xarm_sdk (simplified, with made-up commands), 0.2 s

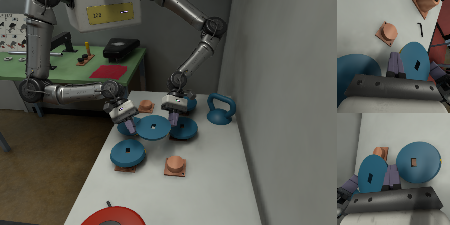R 479 -130 124, 77 3 -64, -31 -86 -41, 0. L 531 20 124, 58 -51 -64, -30 -86 41, 0. Base. Camera 1061 -359 653, -67 45 -59, 56 83 0
right.set_servo_cartesian([479.1, -130.4, 124.2, -147.4, -40.8, -42.3])
right.set_gripper_position(0)
left.set_servo_cartesian([531.5, 20.4, 124.3, 147.5, -40.6, 3.2])
left.set_gripper_position(0)
base.move(0.0, 0.0, 0.0)

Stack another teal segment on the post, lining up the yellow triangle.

right.set_servo_cartesian([429.5, -125.6, 128.0, -144.9, -40.2, -48.6])
left.set_servo_cartesian([487.3, -1.7, 129.0, 144.9, -40.4, -1.8])
left.set_gripper_position(3)
